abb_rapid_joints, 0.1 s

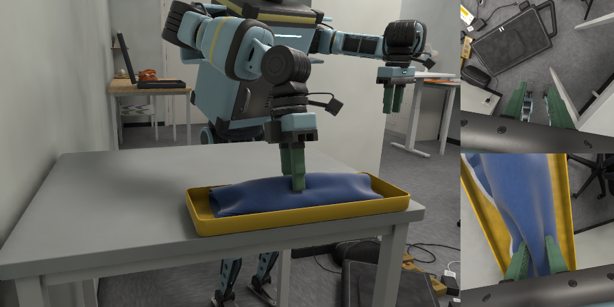R joints 116 43 -114 59 -85 61 126, 660 -437 47, 25 -8 -96, 91 -31 26, 27. L joints 103 26 -78 93 82 -98 62, 514 105 116, 1 0 -100, -6 -100 0, 34. Torso joints 447. Base. Camera 1080 -877 275, -78 56 -28, 58 82 1
T_ROB_R: MoveAbsJ [115.7,43.2,-113.7,59.1,-85.3,60.5,125.5], vmax, fine, tool0;
T_ROB_R: g_MoveTo 26.6;
T_ROB_L: MoveAbsJ [103.2,25.9,-78.0,93.0,82.1,-98.3,62.4], vmax, fine, tool0;
T_ROB_L: g_MoveTo 34.0;
Set_torso [446.6];
Set_base [0.0,0.0,0.0];

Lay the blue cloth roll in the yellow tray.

T_ROB_R: MoveAbsJ [117.1,44.1,-113.7,60.9,-85.7,61.6,126.4], vmax, fine, tool0;
T_ROB_R: g_MoveTo 26.5;
